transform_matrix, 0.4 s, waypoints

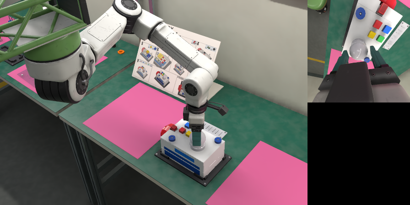R 707 -100 152, 0 0 -100, 72 69 0, 68. Base. Camera 84 -771 1068, 43 64 -64, 79 -61 -8
matrix: -0.690 0.724 0.000 0.707 0.724 0.690 -0.002 -0.100 -0.002 -0.001 -1.000 0.152; gripper: 0.068
base: 0.000 0.000 0.000

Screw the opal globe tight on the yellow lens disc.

matrix: -0.762 0.647 -0.001 0.690 0.647 0.762 0.001 -0.124 0.001 0.000 -1.000 0.196
